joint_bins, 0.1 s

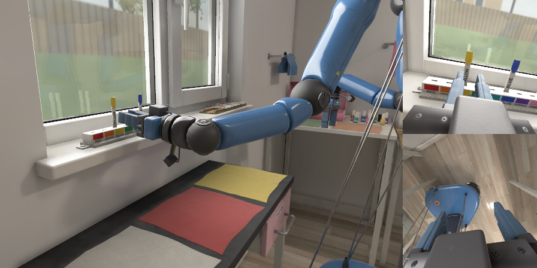R joints 10 -15 126 3 -111 -12, 332 -248 906, 1 5 -100, 6 -100 -5, 87. L joints 74 23 61 102 -58 -102, 426 749 1043, 95 29 12, 29 -96 0, 23. Torso joints 745. Base. Camera -218 1093 1163, 71 -66 -23, -68 -73 0

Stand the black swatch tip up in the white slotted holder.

128 128 128 128 128 128 236 124 117 151 110 134 148 63 128 128 128 128
